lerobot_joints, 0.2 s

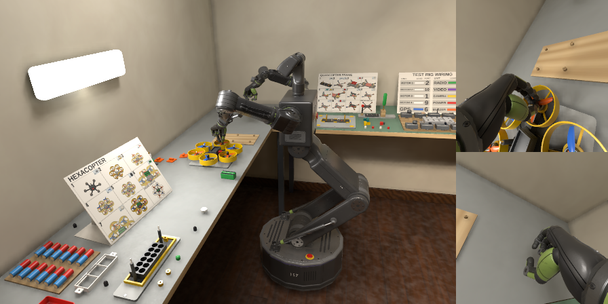R joints 92 86 -64 124 75 -92 54, 399 -393 1009, 1 0 -100, 94 -34 1, 11, tips 17 29 106, 18 65 108, 6 44 74, -10 40 66, -21 39 59. L joints 122 31 -129 116 -112 29 -122, 465 38 885, 5 -4 -100, -74 67 -6, 5, tips 15 -36 124, 24 -56 125, 6 -55 125, -10 -43 56, -22 -42 51. Torso joints 317. Base. Camera -224 1730 1590, 33 -86 -39, -94 -33 -8
{"right_j1.pos": 92.3, "right_j2.pos": 85.9, "right_j3.pos": -64.2, "right_j4.pos": 124.1, "right_j5.pos": 74.5, "right_j6.pos": -92.1, "right_j7.pos": 54.4, "right_grip.pos": 11, "right_thumb_x.pos": 17.4, "right_thumb_y.pos": 28.9, "right_thumb_z.pos": 106.4, "right_index_x.pos": 17.7, "right_index_y.pos": 65.0, "right_index_z.pos": 107.8, "right_middle_x.pos": 5.8, "right_middle_y.pos": 43.9, "right_middle_z.pos": 73.8, "right_ring_x.pos": -9.7, "right_ring_y.pos": 40.0, "right_ring_z.pos": 66.0, "right_little_x.pos": -21.2, "right_little_y.pos": 38.7, "right_little_z.pos": 59.2, "left_j1.pos": 121.7, "left_j2.pos": 30.6, "left_j3.pos": -128.9, "left_j4.pos": 115.6, "left_j5.pos": -111.5, "left_j6.pos": 29.3, "left_j7.pos": -122.1, "left_grip.pos": 5, "left_thumb_x.pos": 15.3, "left_thumb_y.pos": -35.8, "left_thumb_z.pos": 123.7, "left_index_x.pos": 24.5, "left_index_y.pos": -56.4, "left_index_z.pos": 125.1, "left_middle_x.pos": 6.1, "left_middle_y.pos": -55.4, "left_middle_z.pos": 124.9, "left_ring_x.pos": -10.0, "left_ring_y.pos": -43.4, "left_ring_z.pos": 55.6, "left_little_x.pos": -22.1, "left_little_y.pos": -42.2, "left_little_z.pos": 50.9, "t1.pos": 317.0, "forward.pos": 0.0, "left.pos": 0.0, "turn_left.pos": 0.0}

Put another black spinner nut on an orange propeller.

{"right_j1.pos": 92.2, "right_j2.pos": 86.0, "right_j3.pos": -64.2, "right_j4.pos": 124.1, "right_j5.pos": 74.5, "right_j6.pos": -92.0, "right_j7.pos": 54.4, "right_grip.pos": 11, "right_thumb_x.pos": 17.4, "right_thumb_y.pos": 28.7, "right_thumb_z.pos": 106.5, "right_index_x.pos": 17.1, "right_index_y.pos": 64.6, "right_index_z.pos": 107.6, "right_middle_x.pos": 5.7, "right_middle_y.pos": 43.9, "right_middle_z.pos": 73.2, "right_ring_x.pos": -9.7, "right_ring_y.pos": 39.9, "right_ring_z.pos": 65.7, "right_little_x.pos": -21.0, "right_little_y.pos": 38.7, "right_little_z.pos": 59.3, "left_j1.pos": 120.5, "left_j2.pos": 31.4, "left_j3.pos": -127.8, "left_j4.pos": 115.5, "left_j5.pos": -111.5, "left_j6.pos": 30.3, "left_j7.pos": -122.8, "left_grip.pos": 12, "left_thumb_x.pos": 15.3, "left_thumb_y.pos": -32.2, "left_thumb_z.pos": 123.7, "left_index_x.pos": 25.0, "left_index_y.pos": -60.0, "left_index_z.pos": 125.2, "left_middle_x.pos": 6.1, "left_middle_y.pos": -59.0, "left_middle_z.pos": 125.0, "left_ring_x.pos": -10.1, "left_ring_y.pos": -43.6, "left_ring_z.pos": 55.4, "left_little_x.pos": -21.6, "left_little_y.pos": -41.8, "left_little_z.pos": 51.0, "t1.pos": 317.4, "forward.pos": 0.0, "left.pos": -0.1, "turn_left.pos": 0.0}
